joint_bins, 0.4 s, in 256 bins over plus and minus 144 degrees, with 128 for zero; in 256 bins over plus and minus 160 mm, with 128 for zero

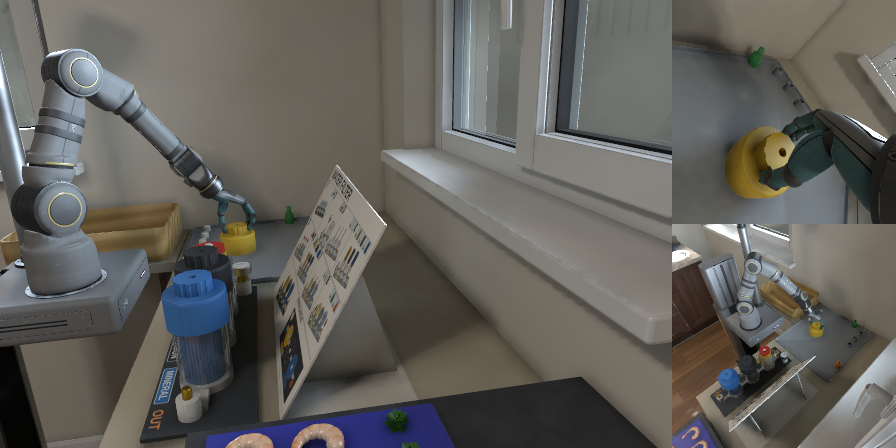R joints -50 14 -4 125 -66 19 90, 387 275 67, 0 0 -100, 97 26 0, 49, tips 13 8 105, 18 69 106, 3 69 106. Torso joints 502. Base. Camera 484 -1009 449, 12 95 -29, 99 -14 -5

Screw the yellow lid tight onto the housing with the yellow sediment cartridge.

129 127 128 129 130 128 126 99 130 149 123 127 117 126 128 121 126 128 128 128 128
